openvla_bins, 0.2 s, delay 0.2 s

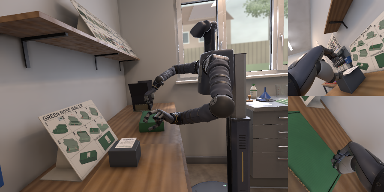R 53 69 1432, 9 99 12, -96 12 -26, 0, tips 14 42 123, 22 51 125, 4 49 125, -13 51 122, -28 53 109. L 23 145 869, -73 54 -41, 43 84 33, 36, tips 15 -21 125, 24 -72 126, 6 -72 125, -9 -40 66, -22 -39 59. Base. Camera 393, -8 -99 -13

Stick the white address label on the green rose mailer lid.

128 128 128 128 128 128 0 128 128 128 128 128 128 128 128 128 128 128 128 128 128 128 123 138 126 128 128 128 95 128 128 128 128 128 128 128 128 128 128 128 128 128 128 128 128 128 128
